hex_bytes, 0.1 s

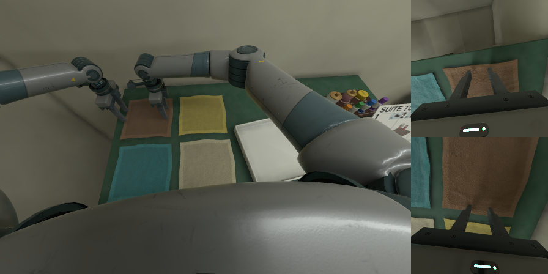R -206 602 449, 0 100 0, -6 0 100, 49. L -412 602 432, 1 100 0, -7 0 100, 50. Base. Head -7 63. Camera 650, 0 89 45, 100 0 0

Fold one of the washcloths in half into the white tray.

8008008008008008009EA8008008008008008009C0800800800800800
